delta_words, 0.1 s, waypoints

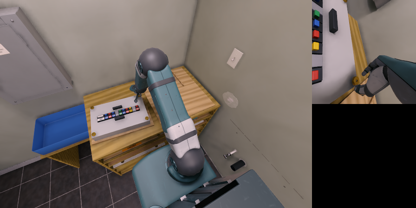R -142 754 654, 24 92 30, -79 0 61, 19, tips 15 23 124, 15 71 126, 6 43 74. Base. Head -24 54. Camera 870, 0 81 59, 100 0 0

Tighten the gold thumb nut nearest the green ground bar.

R right 2 down 12 tipaway 0 close 1t500500500i500499500m500500500 B500500500 E500500
